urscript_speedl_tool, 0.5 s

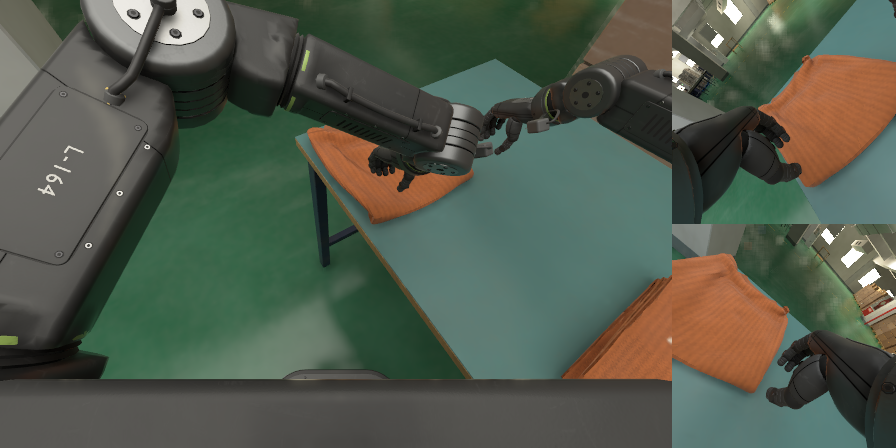R 318 420 457, -1 100 0, -41 0 91, 32, tips 13 17 104, 18 62 106, 3 62 105, -11 62 102, -23 64 92. L 111 420 362, 0 100 0, 34 0 -94, 31, tips 13 -18 104, 17 -62 105, 3 -61 106, -10 -62 103, -23 -64 92. Base. Head 0 58. Camera 546, 0 85 53, 100 0 0

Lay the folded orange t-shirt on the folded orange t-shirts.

speedl(in_tool([0.001, 0.000, -0.001, 0.00, 0.00, 0.00]), a=5) # right
rq_move(154) # right
set_thumb([0.000, 0.000, 0.000]) # right
set_index([0.000, 0.000, 0.000]) # right
set_middle([0.000, 0.000, 0.000]) # right
set_ring([0.000, 0.000, 0.000]) # right
set_little([0.000, 0.000, 0.000]) # right
speedl(in_tool([-0.001, 0.000, 0.000, 0.00, 0.00, 0.00]), a=5) # left
rq_move(155) # left
set_thumb([0.000, 0.000, 0.000]) # left
set_index([0.000, 0.000, 0.000]) # left
set_middle([0.000, 0.000, 0.000]) # left
set_ring([0.000, 0.000, 0.000]) # left
set_little([0.000, 0.000, 0.000]) # left
set_base([-0.046, -0.111, 0.209])
set_head([0.00, 0.00])
